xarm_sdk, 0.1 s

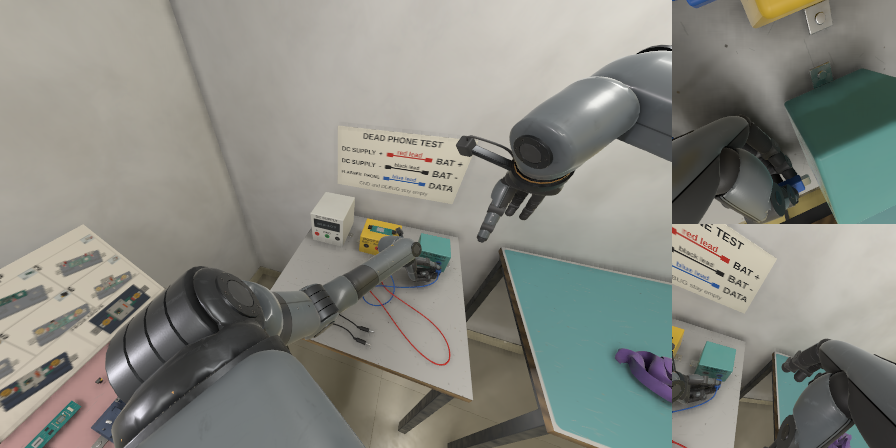R 559 88 424, 0 0 -100, 100 0 0, 96, tips 17 -13 122, 29 106 123, 6 107 125, -18 107 121. L 722 178 46, 68 -72 -12, 8 -8 99, 4, tips 17 -36 123, 24 -56 125, 6 -57 124, -14 -43 56. Base. Head 46 41. Camera 109 61 699, 53 55 -65, 72 -69 0
right.set_servo_cartesian([558.9, 88.2, 424.4, -180.0, 0.0, 90.0])
right.set_gripper_position(850)
right.move_thumb(16.8, -12.7, 121.9)
right.move_index(29.1, 106.0, 123.5)
right.move_middle(5.6, 107.0, 124.6)
right.move_ring(-18.0, 106.8, 121.1)
left.set_servo_cartesian([721.8, 177.8, 45.6, 96.6, 0.3, 43.6])
left.set_gripper_position(35)
left.move_thumb(16.7, -36.1, 122.6)
left.move_index(24.3, -56.5, 124.8)
left.move_middle(5.6, -56.6, 124.2)
left.move_ring(-13.6, -43.3, 56.1)
base.move(0.0, 0.0, 0.0)
head.move(46.1, 40.6)

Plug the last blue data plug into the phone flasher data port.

right.set_servo_cartesian([558.5, 88.1, 424.6, -180.0, 0.0, 90.0])
left.set_servo_cartesian([725.5, 180.0, 46.4, 96.7, 0.3, 43.7])
left.set_gripper_position(0)
left.move_thumb(20.5, -61.3, 111.6)
left.move_index(23.3, -41.1, 118.6)
left.move_middle(5.6, -44.5, 118.1)
left.move_ring(-13.5, -43.3, 56.0)
